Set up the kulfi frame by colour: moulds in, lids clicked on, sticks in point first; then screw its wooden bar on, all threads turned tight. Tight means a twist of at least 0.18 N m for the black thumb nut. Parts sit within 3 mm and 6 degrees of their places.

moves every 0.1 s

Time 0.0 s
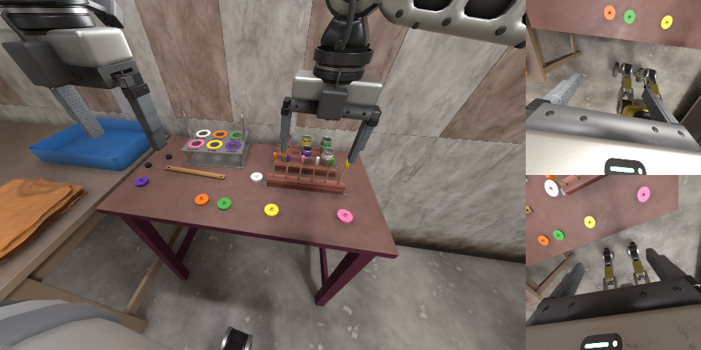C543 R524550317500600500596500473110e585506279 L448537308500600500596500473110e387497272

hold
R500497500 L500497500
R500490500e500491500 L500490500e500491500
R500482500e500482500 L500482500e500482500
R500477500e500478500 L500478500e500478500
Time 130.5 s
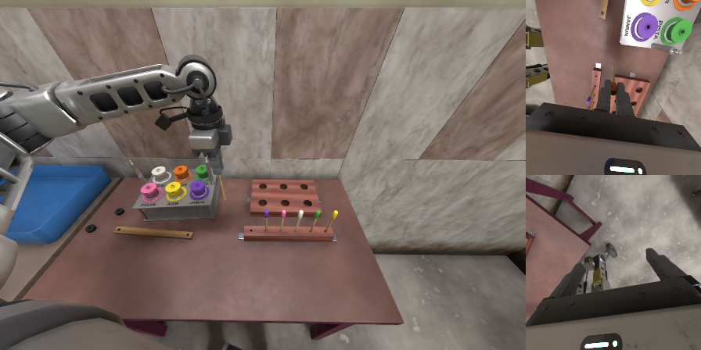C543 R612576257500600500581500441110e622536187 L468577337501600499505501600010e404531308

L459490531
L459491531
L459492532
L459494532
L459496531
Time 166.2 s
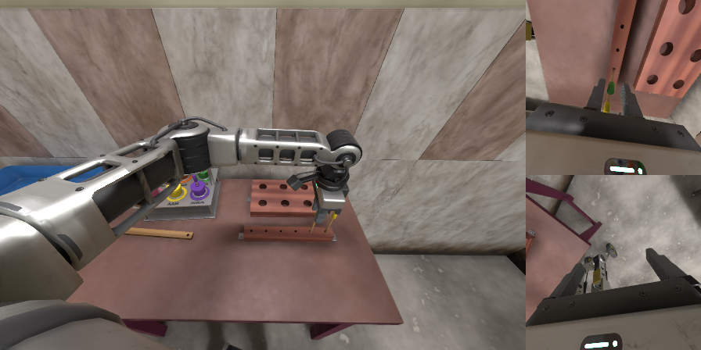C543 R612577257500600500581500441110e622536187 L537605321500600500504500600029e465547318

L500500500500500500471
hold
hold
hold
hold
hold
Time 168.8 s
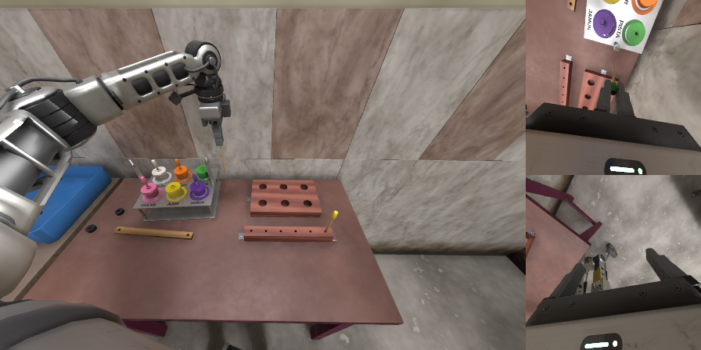C543 R612577257500600500581500441110e622536187 L463575366501600500491500600010e416533315

L452495517500498500500
L453495515500498501500
L461496512500498501500
L472498508
L486499504500499500500
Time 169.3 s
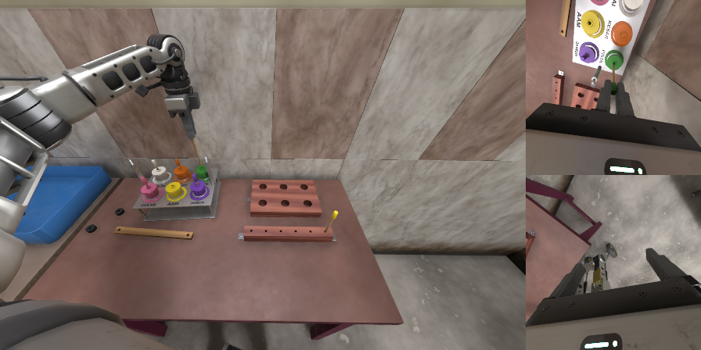C543 R612577257500600500581500441110e622536187 L442573373500600500487500599010e409532311

L496500501
L500500500
hold
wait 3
L501504500501500500500
L501508500501500499500
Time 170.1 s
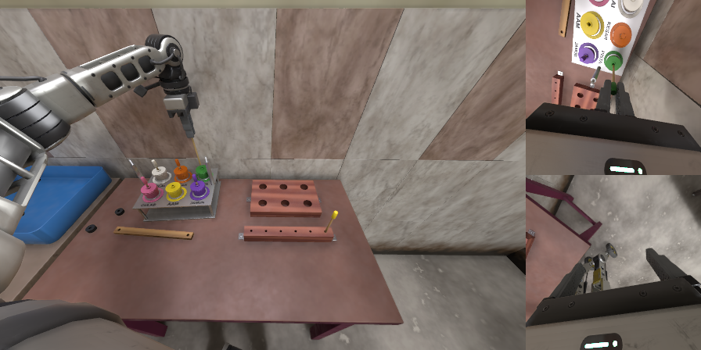C543 R612577257500600500581500441110e622536187 L442573373500600500487500599010e408532311

L500510500
L500511500
L500517500
L500524500
L500532500
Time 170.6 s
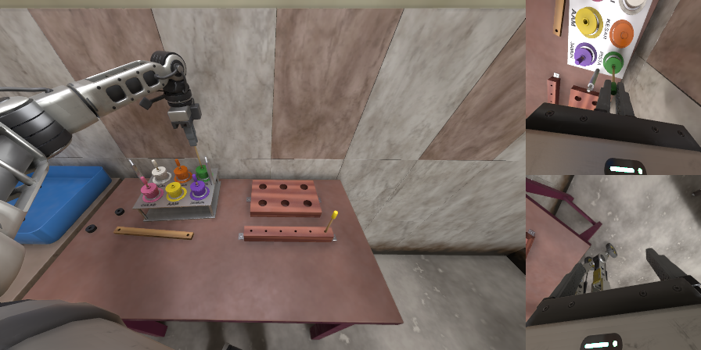C543 R612577257500600500581500441110e622536187 L442582373501600500487500599010e407535310

L500538500
L500537501
L500533501
L500525500
L500516500
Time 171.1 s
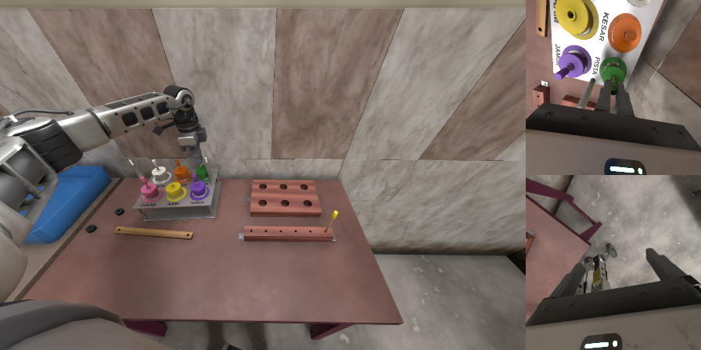C543 R612577257500600500581500441110e622536187 L442601373501600500487500599010e407542309

L500507500
hold
hold
L500502500500500500516
hold
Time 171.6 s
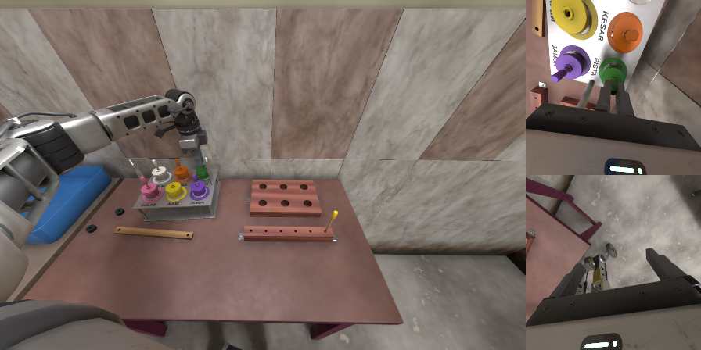C543 R612577257500600500581500441110e622536187 L442602373501600501487499599021e407543310

hold
hold
L500497500
L500488500
L501476499
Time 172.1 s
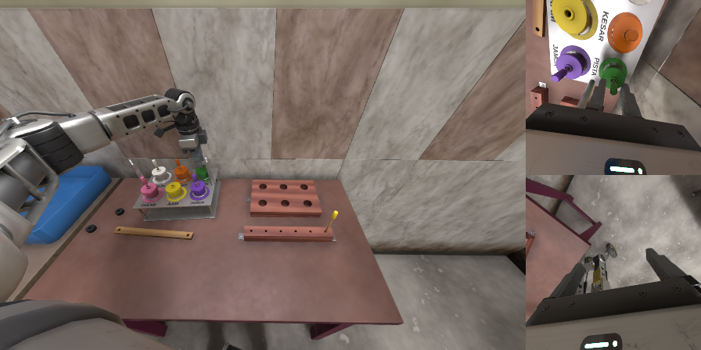C543 R612577257500600500581500441110e622536187 L442600373501600501487499599026e407542309

L503464498500499500500
L507457496500497500500
L520463490500492500500
L533474483500488500500
L542487479499485500500e510495506
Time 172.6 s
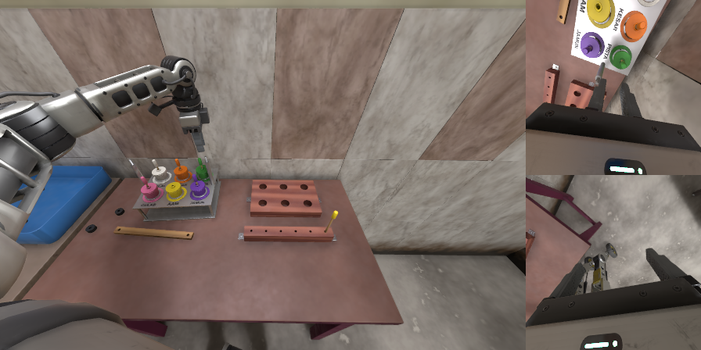C543 R612577257500600500581500441110e622536187 L451581368501600501476499597026e408536310

L545497477499483500500e512497507
L546502477500482500500
L545503477500482500500
L545505477499482500500
L545507477499483500500
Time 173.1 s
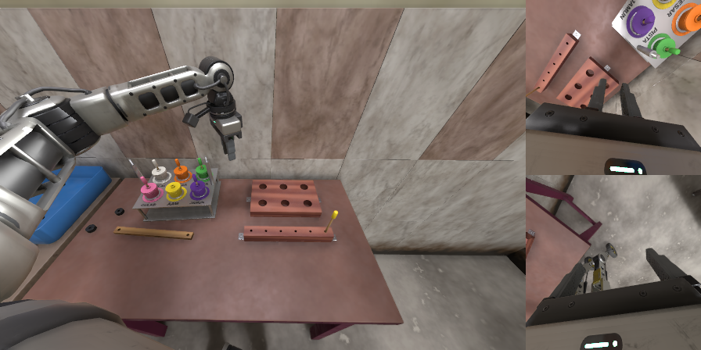C543 R612577257500600500581500441110e622536187 L474581357500600501449499586026e417536315

L545508477500483499500
L545509477500482499503
L544509478500482500500
L545509478500483500500
L545509477500483500500
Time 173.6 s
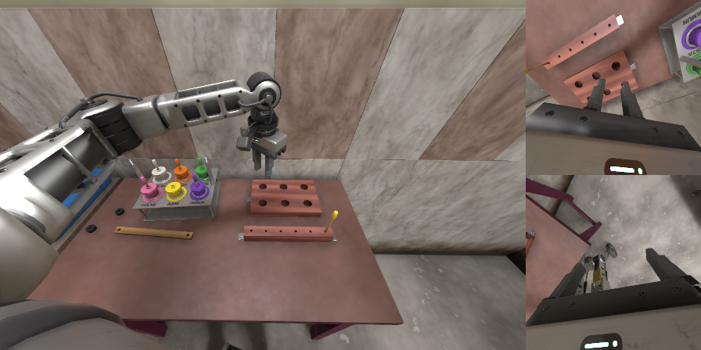C543 R612577257500600500581500441110e622536187 L499586344500600501423499564029e434539320

L544509477500483500500
L544509477500483499500
L545510478500482499500
L545509478500482500500
L545509477500483500500
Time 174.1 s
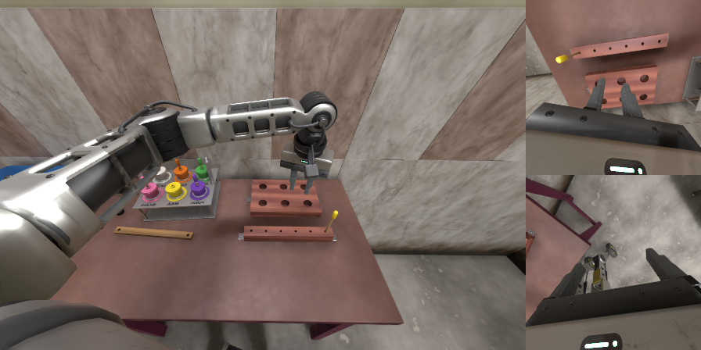C543 R612577257500600500581500441110e622536187 L524591332500600501407499536029e456542320

L544509477500483499500
L542509478500484499500
L535507482500487500500
L525505488500490500500
L513502494500495499500
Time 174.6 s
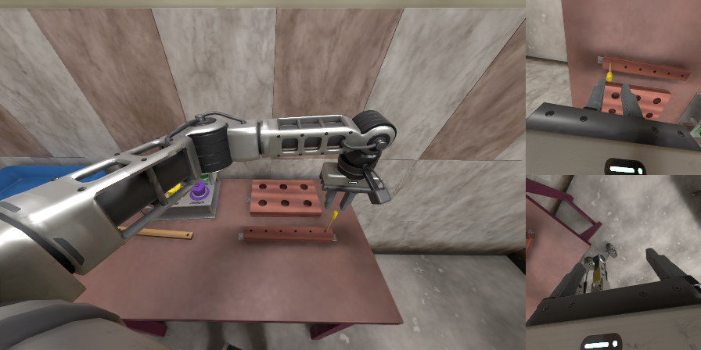C543 R612577257500600500581500441110e622536187 L546596321499600501400499508029e476544315

hold
L500500500
L500500500500500500500
hold
hold
hold
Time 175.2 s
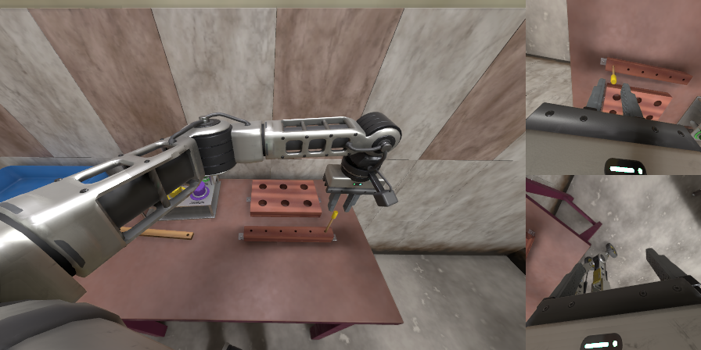C543 R612577257500600500581500441110e622536187 L548596320500600501400500505029e476545314

L500509501
L499518501
L499522500499500500500
L500519500
L500511500
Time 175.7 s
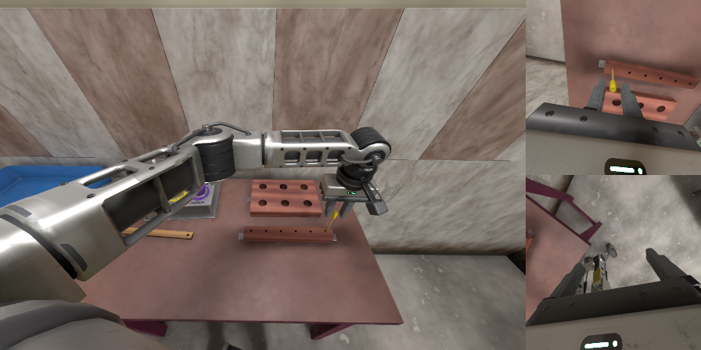C543 R612577257500600500581500441110e622536187 L548603320500600500400500505029e476549314

L500504500
hold
L500500500500500500471
hold
hold
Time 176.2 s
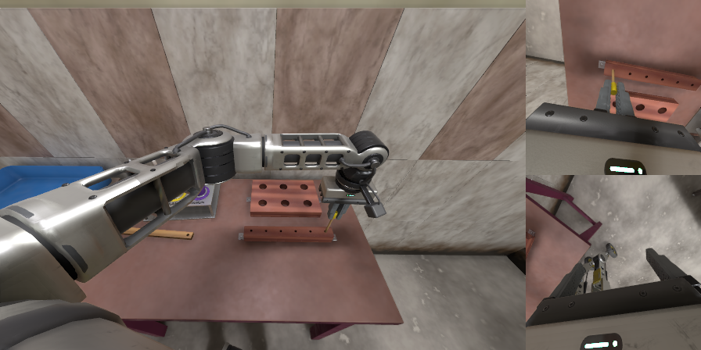C543 R612577257500600500581500441110e622536187 L548605320500600500400500505010e476549314

hold
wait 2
L500488500
L500476500
L499463500
L495456501500499500500
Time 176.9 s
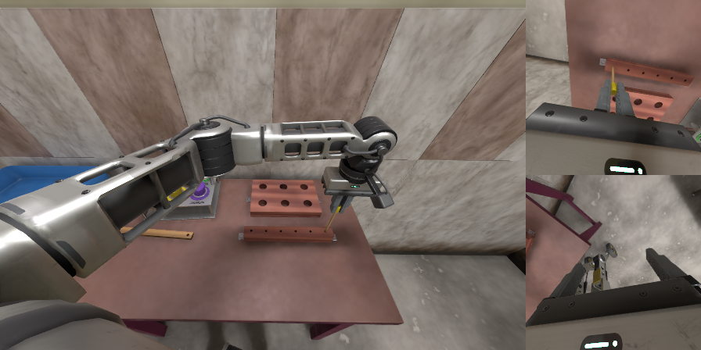C543 R612577257500600500581500441110e622536187 L548596320500600500400500505010e476544315

L482460505500494500500
L468470508500489500500
L458482510500485500500
L453492512499484501500
L451497512499483501500
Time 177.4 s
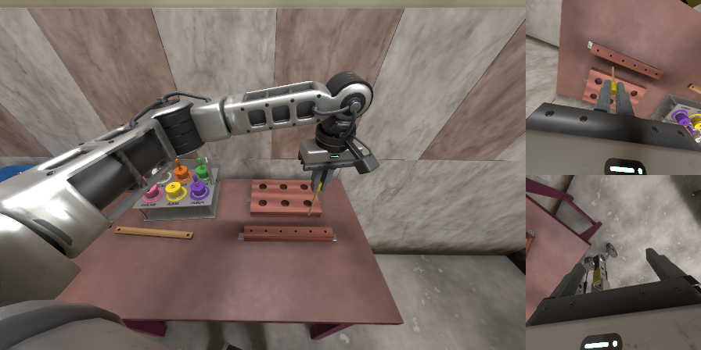C543 R612577257500600500581500441110e622536187 L530581324500600500401500483010e459539320

L450497513500483500500e452491505
L450496513500483500500e449489501
L451496512499483500500e452496497
L451497512499483501500e455498494
L451496513500483501500
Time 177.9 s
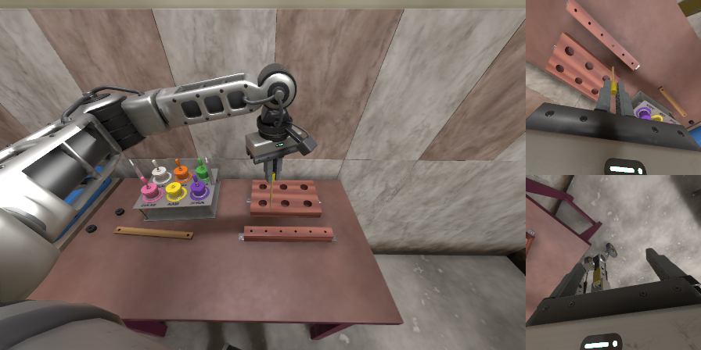C543 R612577257500600500581500441110e622536187 L505580330501600500411500455010e432536320

L452495513500484500500
L452496512500484500500
L451497512500483501500
L451496512500483501500
L451496513500483500500
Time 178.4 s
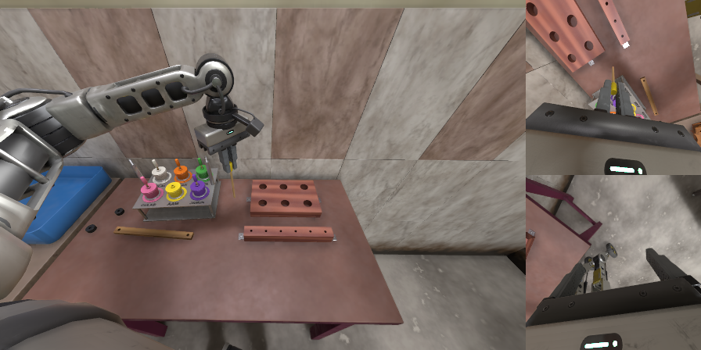C543 R612577257500600500581500441110e622536187 L478577337500600500430500429010e409535311

L451496513500483500500
L451496512500483500500
L451496512500483500500
L451497513500483501500
L451497513500484501500
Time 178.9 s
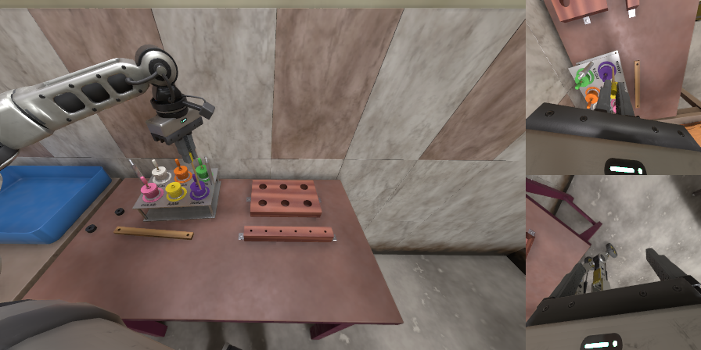C543 R612577257500600500581500441110e622536187 L447575345500600500460500408010e394535299

L452496512500484500500
L454496512500484500500
L462497510500487500500
L473498507500491501500
L486499503500495501500
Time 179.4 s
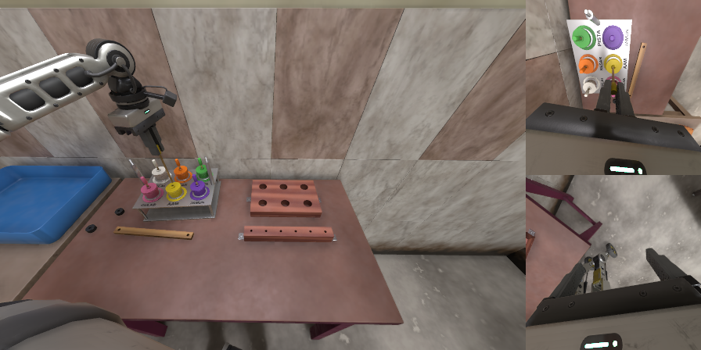C543 R612577257500600500581500441110e622536187 L425573350500600500485500401010e387534291

L496499501
hold
hold
L500500500
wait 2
L500503499500500498500
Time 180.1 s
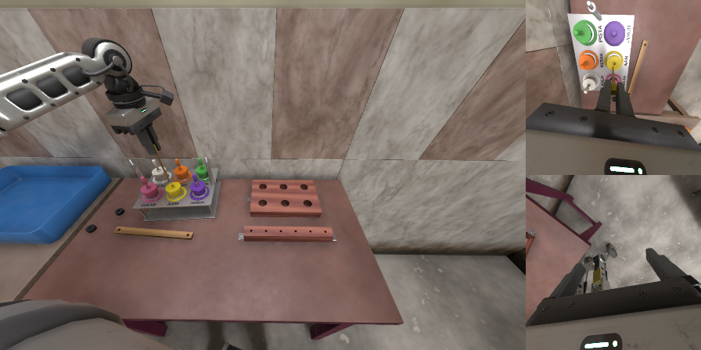C543 R612577257500600500581500441110e622536187 L424573350500600500486500401010e387534291

L500506498500500497500
L500508498499500497500
L500511499
L500515500
L500520500
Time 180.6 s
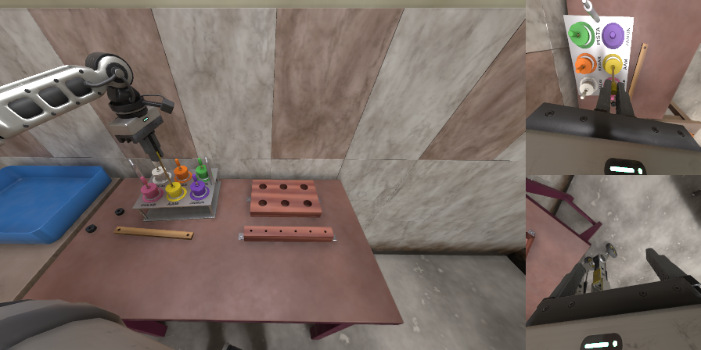C543 R612577257500600500581500441110e622536187 L424578350504600499486500401010e385535289

L500530500
L500538500
L500540500
L500537500e500503500
L500528500
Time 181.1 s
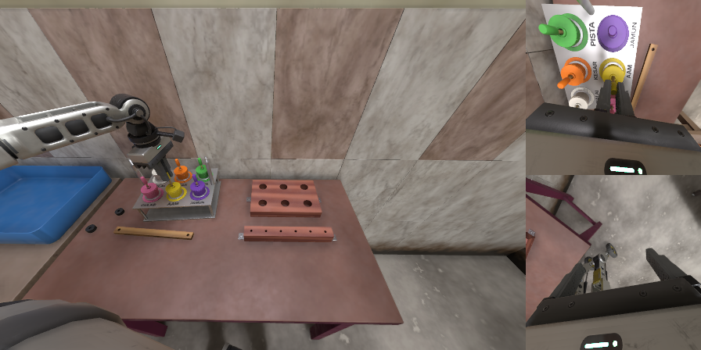C543 R612577257500600500581500441110e622536187 L424598350504600499486499401010e385538288

L500517500
L500508500
hold
hold
L500502500500500500516
hold
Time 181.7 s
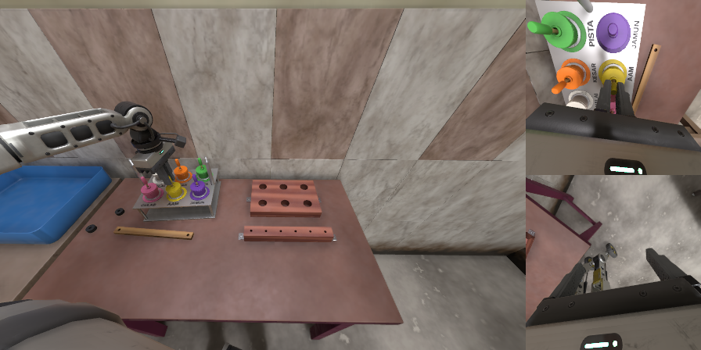C543 R612577257500600500581500441110e622536187 L424602350504600499486500401010e385539289

hold
hold
L500497500
L500489500
L500479500
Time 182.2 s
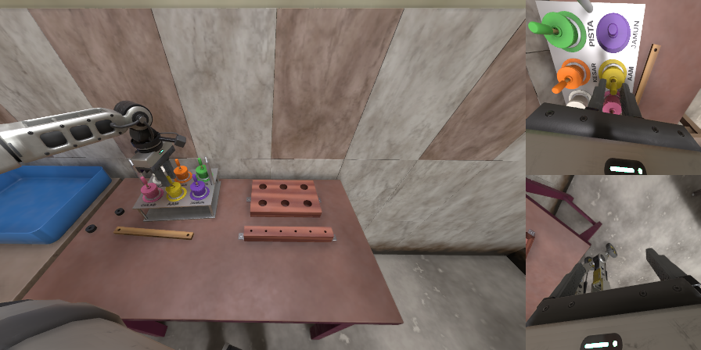C543 R612577257500600500581500441110e622536187 L424601350504600499486500401026e385538288

L500467497
L500463492
L498483479500499500500
L494508468500498501504
L488525467
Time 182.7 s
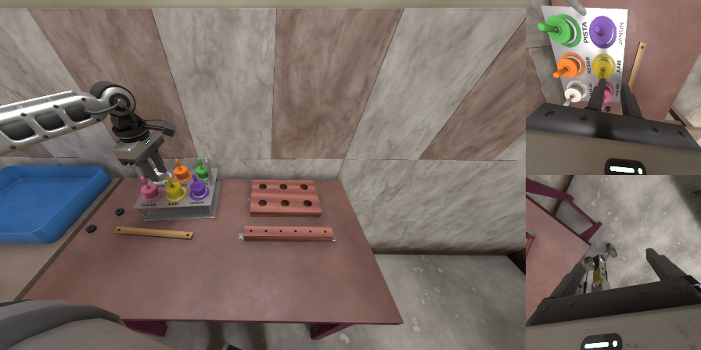C543 R612577257500600500581500441110e622536187 L423590343503600500487500401028e381535281

L483532471500499501500
L480535474500498501500
L479536477500498501503
L477537480
L476537482500499500500
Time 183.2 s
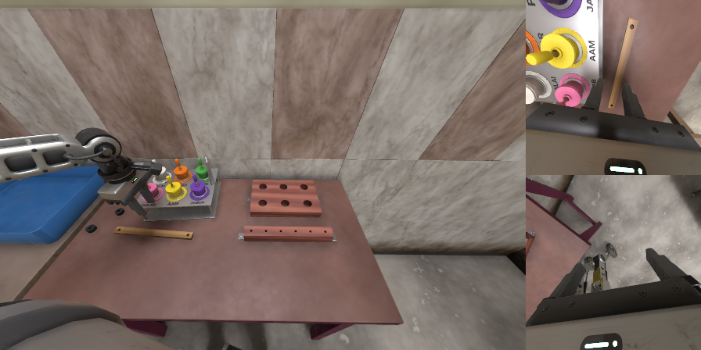C543 R612577257500600500581500441110e622536187 L413608328501600500490500400033e376533269

L475536487500498501500
L474535492
L478528498
L484519502500500500503
L492510503
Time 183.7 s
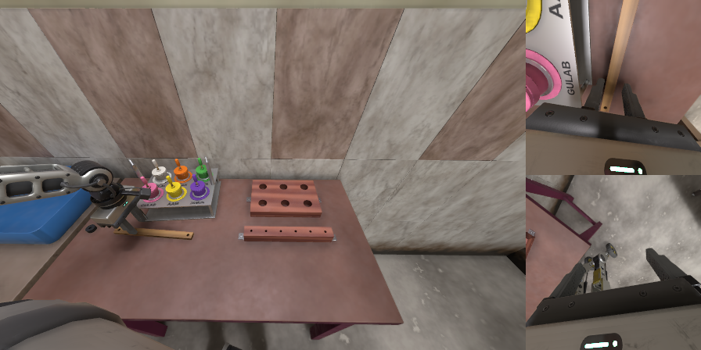C543 R612577257500600500581500441110e622536187 L400626323500600500492500400033e375533268

hold
hold
hold
hold
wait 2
L499509500500499500500
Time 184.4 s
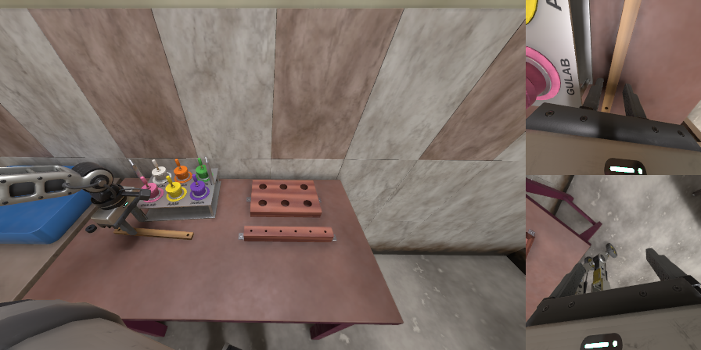C543 R612577257500600500581500441110e622536187 L399628324500600500492500400036e375533268

L498518500
L499521500
L500519500
L499511499
L500503500
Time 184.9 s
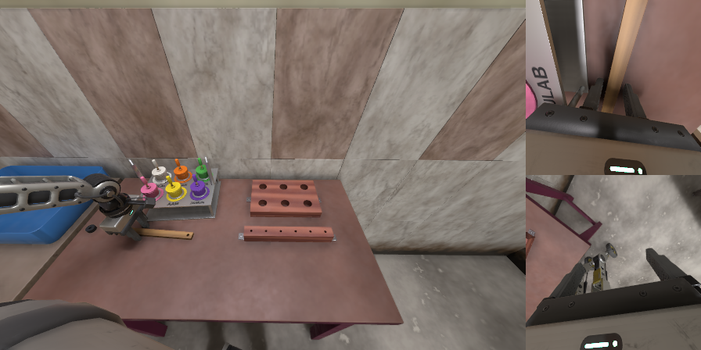C543 R612577257500600500581500441110e622536187 L398636324500600500493500400036e377536272

hold
L500500500500499500474
hold
hold
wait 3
L500488500
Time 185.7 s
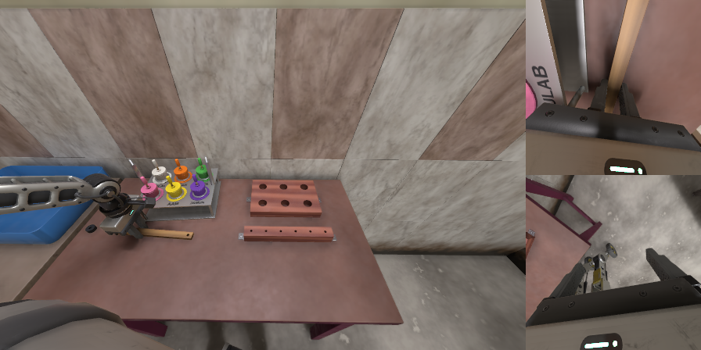C543 R612577257500600500581500441110e622536187 L399636324500600500494500400021e377536272

L500474500
L501461500
L501452501
L501448503e495492483
L502448506e497497487
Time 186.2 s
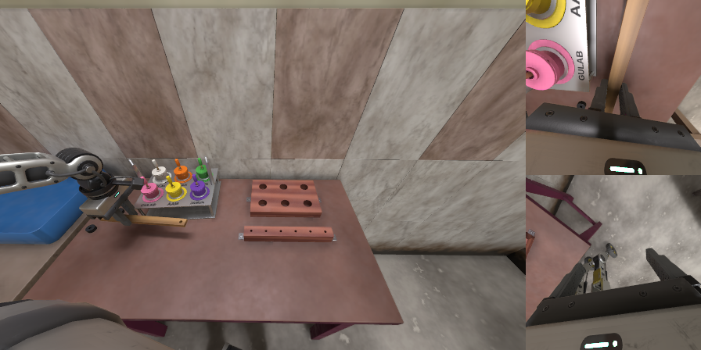C543 R612577257500600500581500441110e622536187 L399617324500600500494500400021e374530263

L505451514500499500500
L508454522500498500500
L511459530499497500500
L512464536499496500500
L514469540500496500500
